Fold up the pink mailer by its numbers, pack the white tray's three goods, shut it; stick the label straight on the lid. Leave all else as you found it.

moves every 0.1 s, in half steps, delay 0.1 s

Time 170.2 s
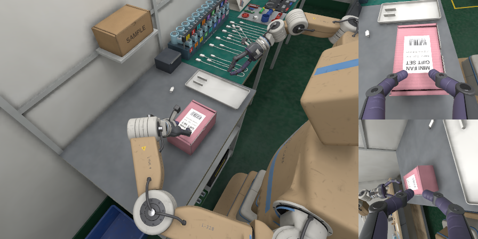C555 R546663427424553463548585523014t500485645i500515646e655631439 L489677365536576553581503441036t500527646i500474647e478631275

L468456418e493462432
L468456418e499460435
L467458419e504458439
L470460424e509458446
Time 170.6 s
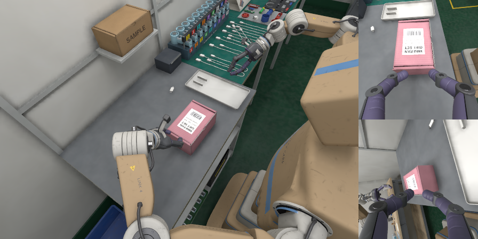C555 R546663427424553463548585523014t500485645i500515646e655631439 L482668348536576554581503442035t500526646i500474647e476622260

L483474451e507474471
Le503488493
L501498497
hold
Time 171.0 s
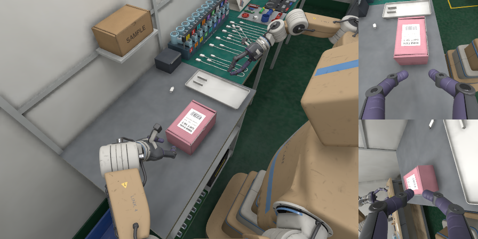C555 R546663427424553463548585523014t500485645i500515646e655631439 L478662338536576553581503441035t500526646i500474646e478617251

hold
hold
hold
hold
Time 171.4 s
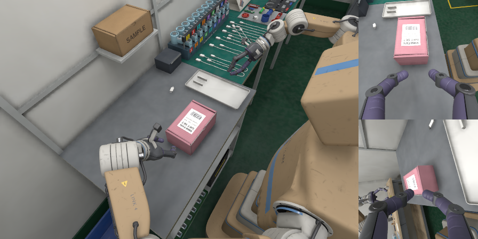C555 R546663427424553463548585523014t500485645i500515646e655631439 L478662338536577553581502441035t500526646i500474646e478617251

hold
hold
hold
hold
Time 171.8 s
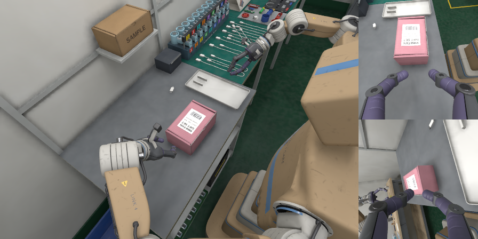C555 R546663427424553463548585523014t500485645i500515646e655631439 L478662338536577553581502441035t500526646i500474646e478617251

done
